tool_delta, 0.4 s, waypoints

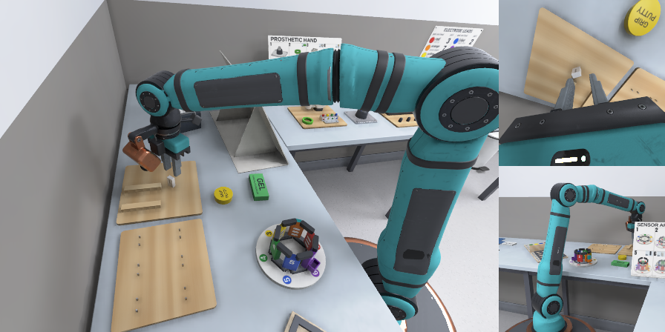R -168 488 531, 1 100 0, 81 -1 -59, 29. Camera 1353, 7 65 76, 99 -10 0

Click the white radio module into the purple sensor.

R496488542501499490500
